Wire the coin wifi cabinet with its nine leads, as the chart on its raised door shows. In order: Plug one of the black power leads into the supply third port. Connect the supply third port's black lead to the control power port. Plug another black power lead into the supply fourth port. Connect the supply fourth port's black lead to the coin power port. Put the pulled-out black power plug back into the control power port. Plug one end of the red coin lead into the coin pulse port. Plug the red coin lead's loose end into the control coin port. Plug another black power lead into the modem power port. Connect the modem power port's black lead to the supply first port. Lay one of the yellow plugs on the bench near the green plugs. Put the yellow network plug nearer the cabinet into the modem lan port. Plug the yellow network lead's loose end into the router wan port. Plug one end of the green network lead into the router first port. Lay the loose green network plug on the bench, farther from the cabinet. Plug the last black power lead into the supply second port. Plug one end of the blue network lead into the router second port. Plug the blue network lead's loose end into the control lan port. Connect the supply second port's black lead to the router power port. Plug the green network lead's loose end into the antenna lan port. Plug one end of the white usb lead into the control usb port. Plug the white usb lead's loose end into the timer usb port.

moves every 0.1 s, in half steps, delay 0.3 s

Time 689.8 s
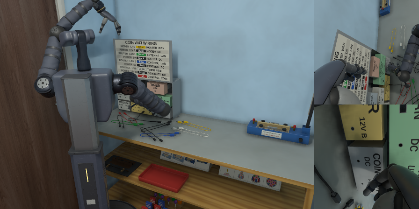C520 R494690715566571474536500593013t515527624i515567626m507543574r490540566l479539560e505655643 L422537692483597515402485485096t515512623i521394624m504394625r487393622l472396602e354534652

R500506500
R503516500
R504532498
R504546498
R504552498500498500500
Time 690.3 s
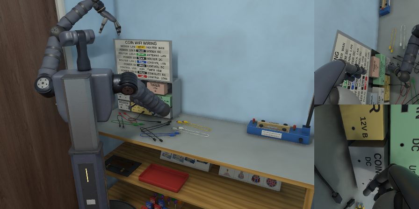C520 R494691715566571474536500593013t515527624i515567626m507543574r490540566l479539560e505655643 L423537692483597515402485485096t515512623i521394624m504394625r487393622l472396602e354534652

R504548498
R504536498
R503522500
R503512500502498501500
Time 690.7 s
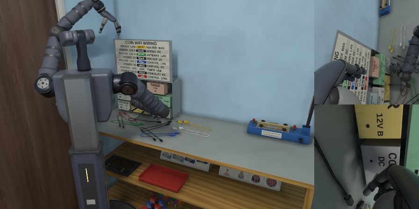C520 R495701715566570474536500593013t515527624i515567626m507543574r490540566l479539560e503658640 L423537692483597515402485485096t515512623i521394624m504394625r487393622l472396602e354534652

R501508498
Re506496502
hold
hold
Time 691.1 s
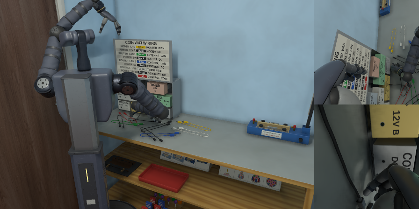C520 R496706715566571475535500594013t515527624i515567626m507543574r490540566l479539560e503658640 L422537692483597515402485485096t515512623i521394624m504394625r487393622l472396602e354534652

hold
R500500500502498501500t500505500i500494500
R498500499
R498500499500498503500t500505500i501493500
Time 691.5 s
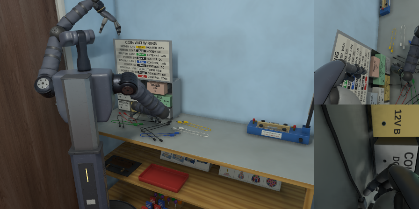C520 R496706714566571475535500594013t515527624i515567626m507543574r490540566l479539560e504658640 L423537692483597515402485485096t515512623i521394624m504394625r487393622l472396602e354534651

Rt500505500i501493500
Rt500504500i501493500
Rt500504500i501492499
Rt500504499i501492498
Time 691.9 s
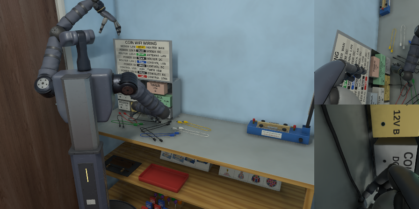C520 R496706714565572477534500594004t515533624i516560626m507543574r490540566l479539560e504658639 L423537692483597515402485485096t515512623i521394624m504394625r487393622l472396602e354534651

R500500500t501515494i503483493m500500498r500500498l500501498
R500494500t503525489i505474487m500500497r500500497l501500497
R500486500t503526489m500500497l501500497
R500468500500496500500t502517494i503484493m500500497r500500497l501501497
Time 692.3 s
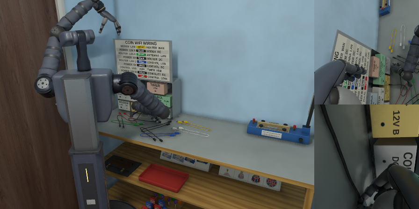C520 R496706714565572477534500594001t515534625i516557626m507543573r490540566l479539559e504658639 L422537692483597515402485485096t515512623i521394624m504394625r487393622l472396602e354534651

R498454499499492502500t502513496i502487495m500500497r500500497l501500498
R496450499496480502500m500500497r500500497l500500498
R493456499495468503500m500500497r500500497l500500498
R492458501495462503500m500500497l500500498
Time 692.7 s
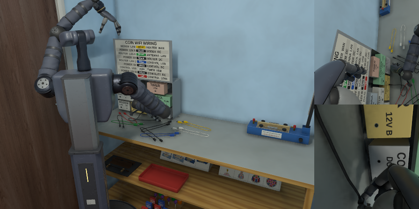C520 R495700714566572478531501595000t515535624i516556626m507544569r490540562l479540555e507656639 L422537692483597515402485485096t515512623i521394624m504394625r487393622l472396602e354534651

R487460502493462505500t502514495i502485494m500500497r500501497l500501498
R485462502492462503500t503513496i502487495m500500497l500501498
R482462503495462503500m500501498
R480464504496462502500t502513496m500501498r499501499l500501499
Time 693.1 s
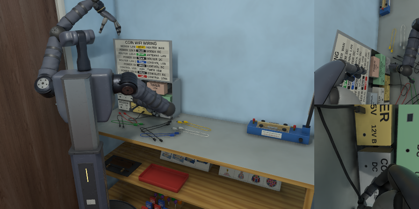C520 R493691715568573492505505600000t515535624i516556626m507544565r490540558l479540553e515650636 L423537692483597515402485485096t515512623i521394624m504394625r487393622l472396602e354534651

R478466504496460502500t501515495i502485495
R476466506497460503500r499501499e529462491
R476468506499462502500t502514495r500502499e528460492
R476470506499462502500t502517494i503482493e525464490
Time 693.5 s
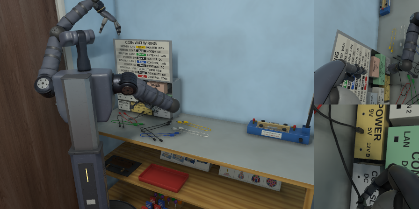C520 R489683717567574509476509597001t515535624i516557626m507545563r490541557l478541551e521643634 L423537692483597515402485485096t515512623i521394624m504394625r487393622l472396602e354534651

R475470507502460501500t502515495i503484494
R475470510503460503500t502517494i503482492
R477472512503462503500t503519493i504479491
R480474517506462502500t503522491i504477489
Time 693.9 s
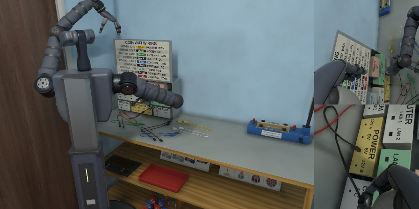C520 R483677719561574528449509586000t515535624i516557626m507545563r490543556l478542551e526636632 L422537692483597515402485485096t515512623i521394624m504394625r487393622l472396602e354533652

R482480524509460502500t503525490i505475488
R491492529509462502500t503527488i505472486
R502504531510464504500t504527488
R512514529510470504500
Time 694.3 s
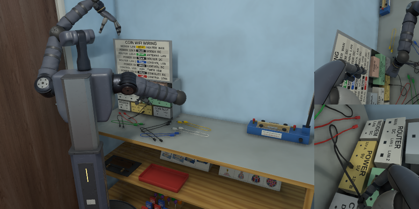C520 R478671723549574547427506568000t515536624i517556626m507545563r490543556l478541551e530630630 L423537692483597515402485485096t515512623i521394624m504394625r487393622l472396602e354533652

R516518527507478504500
R513514519504488501500t504524490i504475488
R506508511t503515495i502483494l500501499
R502504504t502512496i501487495
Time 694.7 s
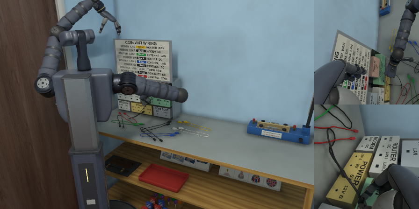C520 R479673730536571561414500550000t515536624i517556626m507545563r490543556l478541551e532626628 L423537692483597515402485485096t515512623i521394624m504394625r487393622l472396602e354533652

Ri502486495
hold
hold
R503502508
